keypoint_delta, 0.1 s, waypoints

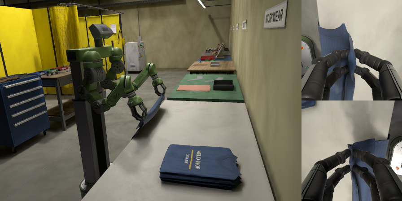R -79 505 1359, 37 92 -11, -89 38 25, 0, tips 19 -8 147, 18 9 148, -18 8 148, -18 -8 148. L 79 505 1923, 37 92 -10, 89 -38 -24, 1, tips 19 8 145, 18 -8 144, -18 -10 145, -18 8 144. Base. Camera 1448, -1 28 96, 100 5 0

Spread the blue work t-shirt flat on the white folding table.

R505502498494502503502498501t499526484i500461474m500462474r500538474 L505502499494502501502498499t499480489i500528483m500530482r500472483 B501500500
